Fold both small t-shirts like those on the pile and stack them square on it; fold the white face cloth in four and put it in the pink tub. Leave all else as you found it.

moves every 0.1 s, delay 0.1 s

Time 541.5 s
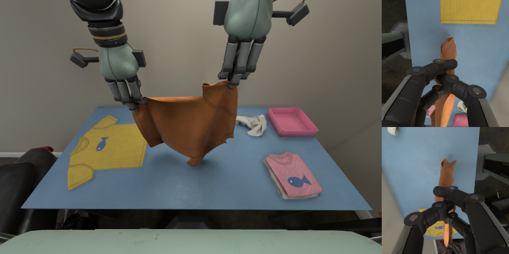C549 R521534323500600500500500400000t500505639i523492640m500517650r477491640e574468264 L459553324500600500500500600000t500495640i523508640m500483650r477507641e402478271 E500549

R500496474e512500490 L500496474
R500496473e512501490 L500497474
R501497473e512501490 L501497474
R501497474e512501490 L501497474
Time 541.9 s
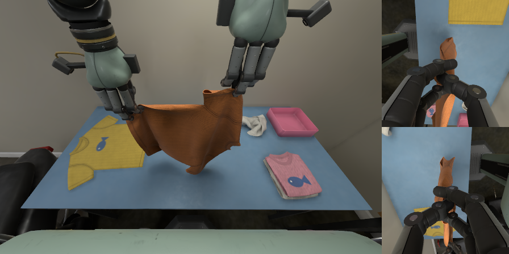C549 R521533312500600501500501400000t500505639i523492640m500517650r477491640e579468259 L459552313500600500500500600000t500495640i523508640m500483650r477507641e397478266 E500549

R500497475499500501500e511501491 L501497474
R500497477 L500497476
R500497479 L500497479
R500498481 L500498482
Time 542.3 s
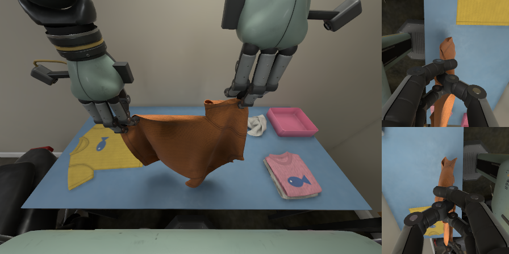C549 R521532302500600500500500400000t500505639i523492640m500517650r477491640e585468255 L459551302500600500500500600000t500495640i523508640m500483650r477507641e393479262 E500549

R500498485 L501499485
R501499488 L501499488
R501499493 L500499493e497503502
hold
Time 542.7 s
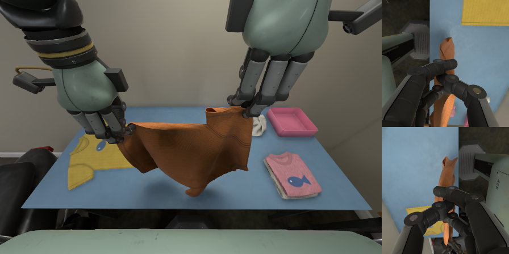C549 R521531295500600500500500400000t500505639i523492640m500517650r477491640e588469253 L459550296500600500500500600000t500495640i523508640m500483650r477507641e390480259 E500549

hold
hold
hold
L501499498 B498500500
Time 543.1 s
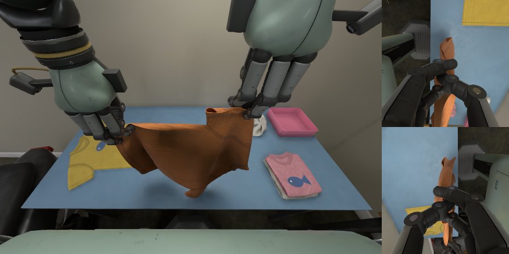C549 R521531295500600500500500400000t500505639i523492640m500517650r477491640e588469252 L459550295500600500500500600000t500495640i523508640m500483650r477507641e390480260 E500549

B489500500
B474500500
B459499500
B449499501
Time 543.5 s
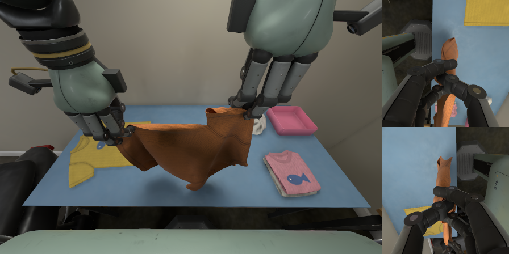C550 R521532294500600499500499400000t500505639i523492640m500517650r477491640e588469250 L459550295500600499500501600000t500495640i523508640m500483650r477507641e390480257 E500549

B446499501
R500500499 B448499500
B455499500
B469499501
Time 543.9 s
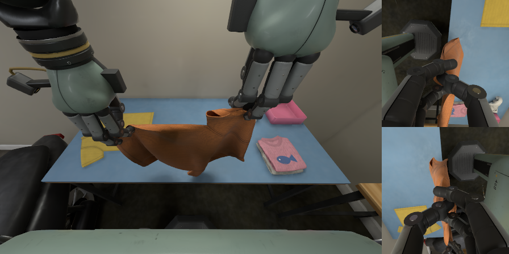C549 R521531295500600500500500400000t500505639i523492640m500517650r477491640e588469254 L459550295500600501500499600000t500495640i523508640m500483650r477507641e390480261 E500549

B486500500
hold
hold
hold
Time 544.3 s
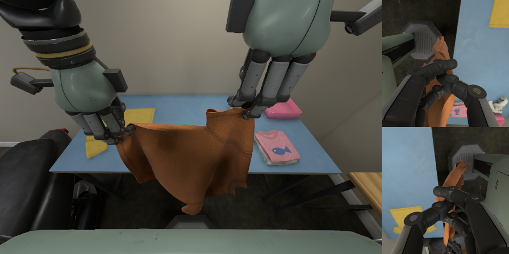C549 R521531296500600500500500400000t500505639i523492640m500517650r477491640e587469254 L459550296500600501500499600000t500495640i523508640m500483650r477507641e390480262 E500549

hold
hold
hold
hold
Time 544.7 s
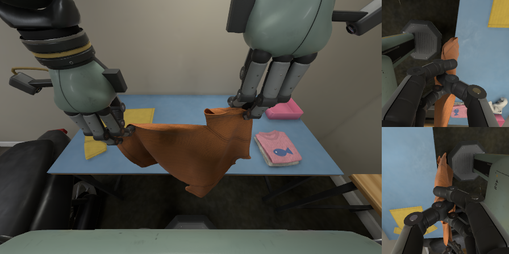C549 R521531295500600500500500400000t500505639i523492640m500517650r477491640e588469252 L459550295500600500500500600000t500495640i523508640m500483650r477507641e390480260 E500549

hold
hold
hold
hold
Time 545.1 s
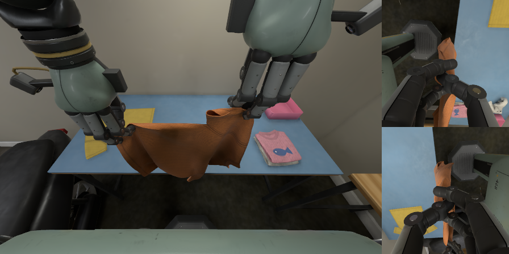C549 R521531295500600500500500400000t500505639i523492640m500517650r477491640e588469253 L459550295500600500500500600000t500495640i523508640m500483650r477507641e390480260 E500549

hold
hold
hold
hold
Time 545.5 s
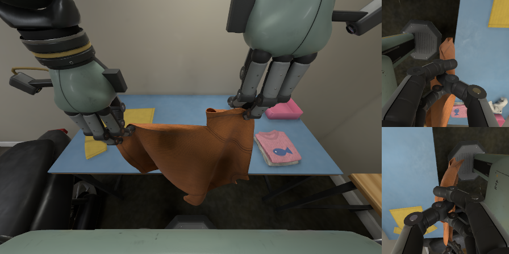C549 R521531295500600500500500400000t500505639i523492640m500517650r477491640e588469253 L459550295500600500500500600000t500495640i523508640m500483650r477507641e390480260 E500549

hold
hold
hold
hold
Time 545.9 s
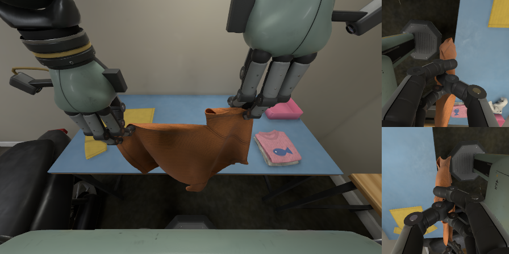C549 R521531295500600500500500400000t500505639i523492640m500517650r477491640e588469253 L459550295500600500500500600000t500495640i523508640m500483650r477507641e390480260 E500549

hold
hold
hold
hold
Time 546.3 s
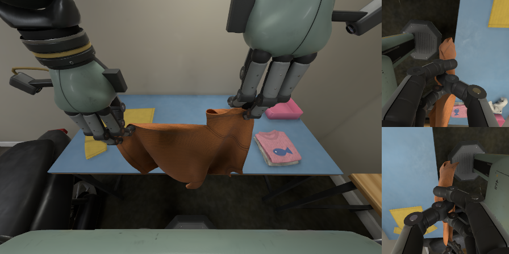C549 R521531295500600500500500400000t500505639i523492640m500517650r477491640e588469253 L459550295500600500500500600000t500495640i523508640m500483650r477507641e390480260 E500549

hold
hold
hold
hold
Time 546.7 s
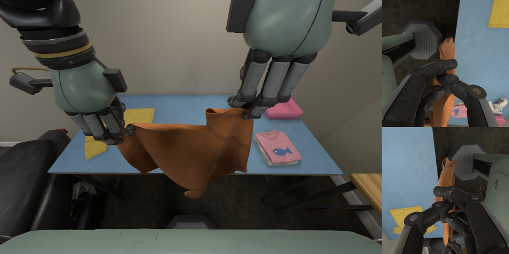C549 R521531295500600500500500400000t500505639i523492640m500517650r477491640e588469253 L459550295500600500500500600000t500495640i523508640m500483650r477507641e390480260 E500549

hold
hold
hold
hold
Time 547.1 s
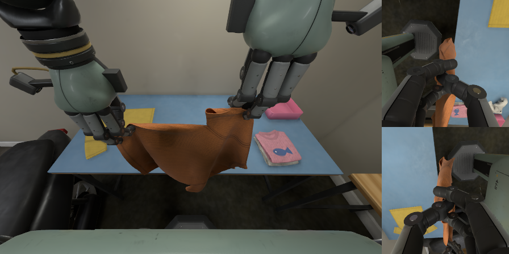C549 R521531295500600500500500400000t500505639i523492640m500517650r477491640e588469253 L459550295500600500500500600000t500495640i523508640m500483650r477507641e390480260 E500549

hold
hold
hold
hold
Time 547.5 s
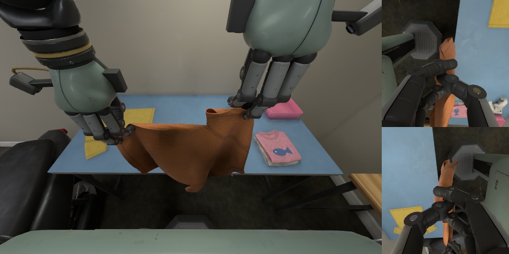C549 R521531295500600500500500400000t500505639i523492640m500517650r477491640e588469253 L459550295500600500500500600000t500495640i523508640m500483650r477507641e390480260 E500549

hold
hold
hold
hold
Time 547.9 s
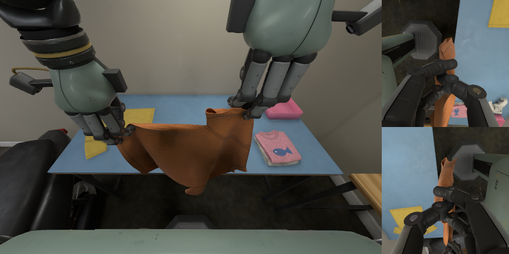C549 R521531295500600500500500400000t500505639i523492640m500517650r477491640e588469253 L459550295500600500500500600000t500495640i523508640m500483650r477507641e390480260 E500549

hold
hold
hold
hold
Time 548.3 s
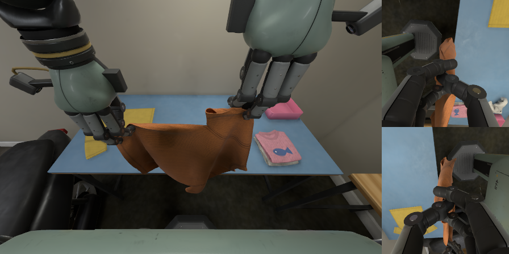C549 R521531295500600500500500400000t500505639i523492640m500517650r477491640e588469253 L459550295500600500500500600000t500495640i523508640m500483650r477507641e390480260 E500549

hold
hold
hold
hold
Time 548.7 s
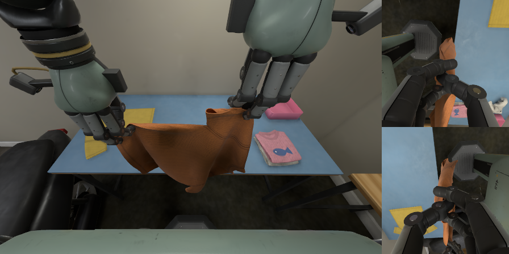C549 R521531295500600500500500400000t500505639i523492640m500517650r477491640e588469253 L459550295500600500500500600000t500495640i523508640m500483650r477507641e390480260 E500549

hold
hold
hold
hold
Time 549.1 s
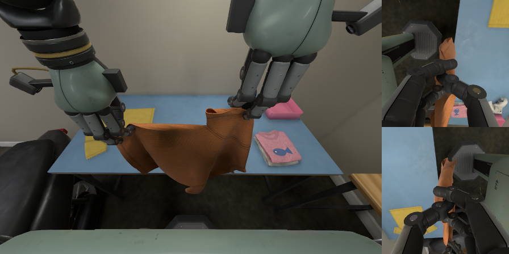C549 R521531295500600500500500400000t500505639i523492640m500517650r477491640e588469253 L459550295500600500500500600000t500495640i523508640m500483650r477507641e390480260 E500549

hold
hold
R500506499497500500500 L500506499497500500500
R500513500493500500500 L500513500493500500500
R501519502492500500500 L500519502491500500500
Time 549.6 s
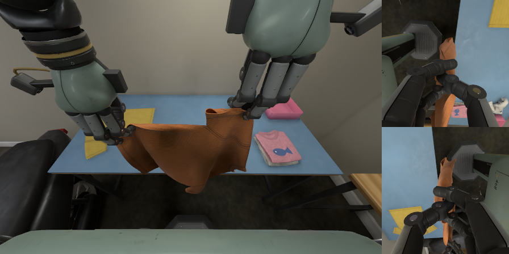C549 R521532295500600498500498400000t500505639i523492640m500517650r477491640e588469254 L459551295500600498500502600000t500495640i523508640m500483650r477507641e390481262 E500549

R501523502492500500500 L500523502492500500500
R500527501492500500500 L500527501492500500500
R500529500492500500500 L501529500492500500500
R500530500492500500500 L500530500492500500500t500485490i500501500e502510521
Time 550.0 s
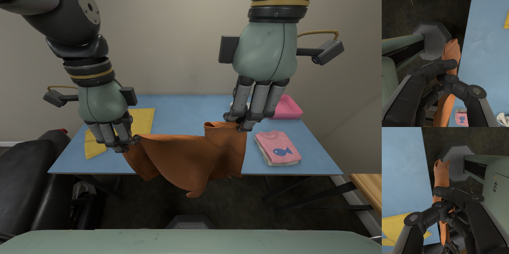C549 R521543296500599485499485401000t500505639i523492640m500517650r477491640e589473264 L459561296500599485500515599000t500495639i523508640m500483650r477507641e390484270 E500549

R500531500492500500500 L500531501492500500500
R500530501492500501500 L500530501492500500500
R501528501492500501500e501513522 L500528502493500500500
R501526502e500511517 L500526501496500500500
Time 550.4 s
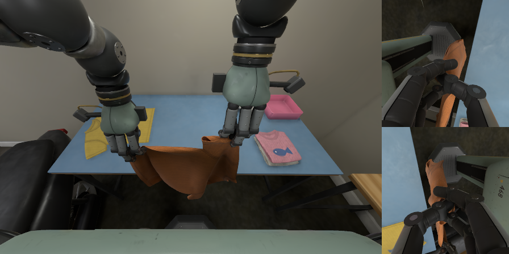C549 R521556296500596473500473404000t500505639i523492640m500517650r477491640e591480276 L459575296500596473500527596000t500495640i523509640m500483650r477507641e391490280 E500549

R500524501499500500500e501511514 L500523500r500502499
R500523500 L500523500
R500523500 L500523501
R500523502 L500523503m500528489
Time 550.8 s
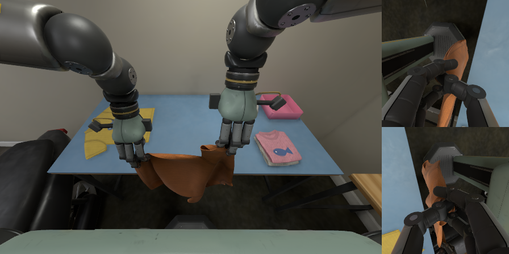C549 R521567297500595469500469405000t500505639i523492640m500517650r477491640e591484283 L459586297500595469500531595000t500494640i523509640m500483650r477508641e392494286 E500549

R500523503 L500523503e504508512
R500523503 L500523503
R501522502 L500521503
R501521503 L500521503t500485489
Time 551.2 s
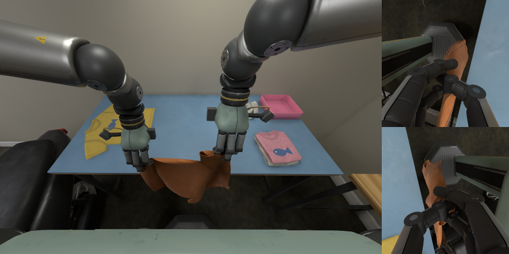C549 R521578298500595469500469405000t500505639i523492640m500517650r477491640e591489289 L459597298500595469500531595000t500495640i523509640m500483650r477508641e393499292 E500549

R500521504 L500521504
R500520504e495507509 L500519505
R501518505 L500518505
R500517505502500500500 L500518505502500500500
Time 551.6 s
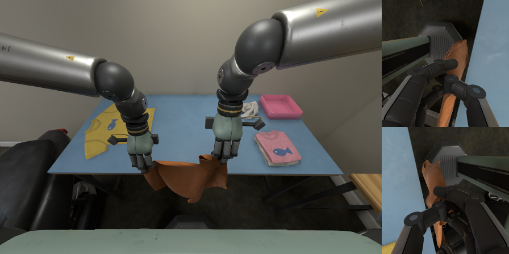C549 R521587300500595468500468405000t500505639i523492640m500517650r477491640e590493293 L459606301500595469500531595000t500495640i523509640m500483650r477508641e395504297 E500549

R500517506503501500500 L500517506503500500500
R501516508504501500500 L500517508503500500500e506505508
R501515511504500500500 L501516509504500500500
R500515512504500500500 L501515510504500500500
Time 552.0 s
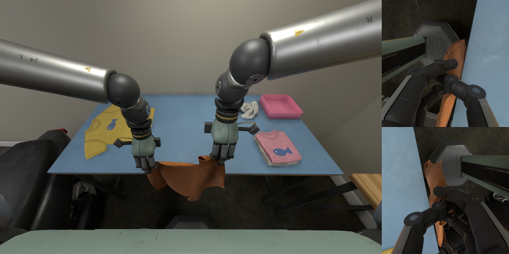C549 R521595304499596472499472404000t500505639i523492640m500517650r477491640e589496297 L459614304500596472500528596000t500495640i523509640m500483650r477508641e397507300 E500549

R500515513504500500500 L500515512503500500500
R500513515504500500500 L499514513503500500500
R501512515503500500500 L500512513504500500500
R501511515503500500500 L500510513504500500500e501511506
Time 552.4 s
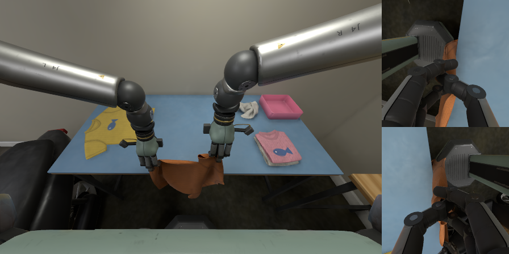C549 R521602310500597477499477403000t500505639i523492640m500517650r477491640e586498300 L459621309500597476500524597000t500495640i523509640m500483650r477508641e399510304 E500549

R500511516504500500500 L500509513504500500500e498516507
R500510517504500500500 L500507514504500500500e499513506
R500509518504500500500 L500506515504500500500
R501509519503500500500 L500505515503500500500
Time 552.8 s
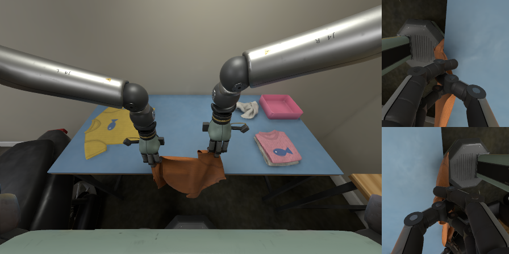C549 R521607318500598482500482402000t500505639i523492640m500517650r477491640e584501303 L459626316500598482500518598000t500495640i523509640m500483650r477508641e399515306 E500549

R501508519503500500500e491503505 L501504514503500500500
R501504511 L501502508
hold
R500499499501500500500 L500499499
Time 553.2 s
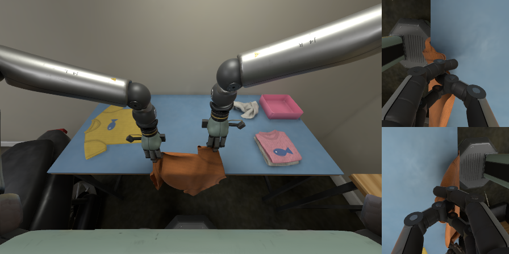C549 R521610325500599485500485401000t500505639i523492640m500517650r477491640e581502304 L459628322500599486500514599000t500495640i523509640m500483650r477508641e400517307 E500549

hold
R500499499
hold
hold
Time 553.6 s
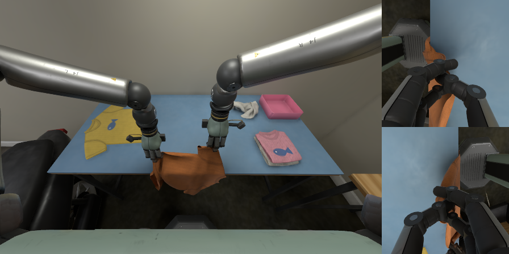C549 R521610325500599486500486401000t500505639i523492640m500517650r477491640e581502305 L459628322500599486500514599000t500495640i523509640m500483650r477508641e400517307 E500549

R499498499
hold
R500499499
hold
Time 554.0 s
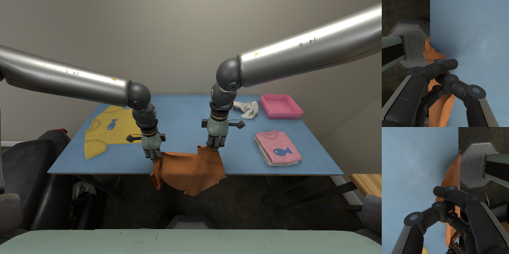C549 R521610325500599486500486401000t500505639i523492640m500517650r477491640e581501305 L459628322500599486500514599000t500495640i523509640m500483650r477508641e400517307 E500549

hold
hold
hold
hold
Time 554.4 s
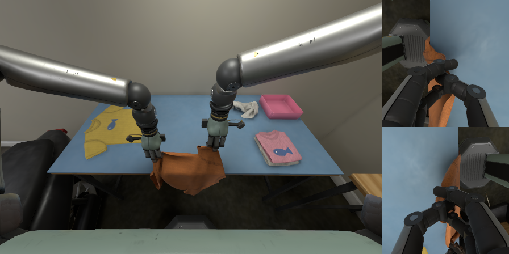C549 R521610325500599486500486401000t500505639i523492640m500517650r477491640e581502305 L459628322500599486500514599000t500495640i523509640m500483650r477508641e400517307 E500549

R501503510501500500500 L500502507502500500500
R501507520503500500500 L500504514503500500500
R501508524503500500500 L500504518503500500500
R501508525503500500500 L500504519503500500500
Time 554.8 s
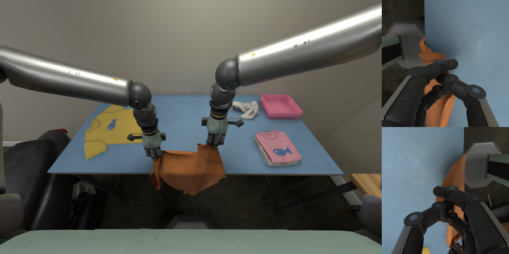C549 R521612330500599488500488401000t500505639i523492640m500517650r477491640e580503306 L459629325500599488500512599000t500495640i523509640m500483650r477508641e401517308 E500549

R500507525504500500500 L500503517503500500500
R500506525504500500500 L500502517504500500500
R501506525503500500500e494514510 L500502518504500500500
R501505525503500500500e495515510 L500503518503500500500e502511505
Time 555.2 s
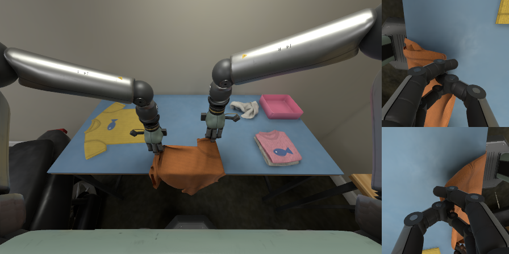C549 R521615342500600492499492400000t500505639i523492640m500517650r477491640e577506309 L459630334500600492500508600000t500494640i523509640m500483650r477508641e402519309 E500549

R501505525504500500500 L501502518503500500500e501512505
R500505524504500500500 L500502518504500500500
R500504523504500500500e492511507 L500501518504500500500
R501504522504500500500e495515508 L500501517503500500500
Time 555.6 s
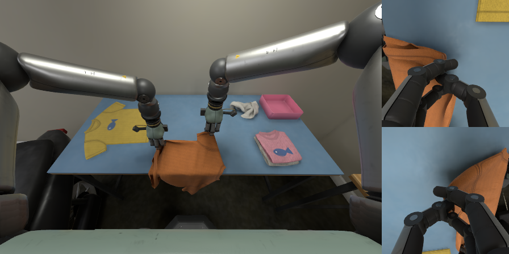C549 R521618353500600497500497400000t500505639i523492640m500517650r477491640e574511312 L459632342500600497501503600000t500494640i523509640m500483650r477508641e403522311 E500549

R502504521504500500500e494512507 L500500518504500500500
R501503521504500500500e492509506 L501500518504500500500
R500503522504500500500 L501501518504500500500
R500503522505500500500 L500501519504500500500
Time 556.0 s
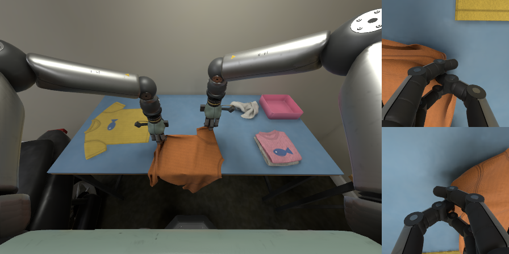C549 R521620363500600502500502400000t500505639i523492640m500517650r477491640e572515314 L459633351500600502501498600000t500494640i523509640m500483650r477508641e405523312 E500549

R501503523505500500500e491512506 L499500520504500500500t500485490
R501502523504500499500e492516507 L500500520504500500500
R501503523504500500500 L501500521505500500500
R501503522504500500500 L501500521505500500500i500501500m500529488r500502499
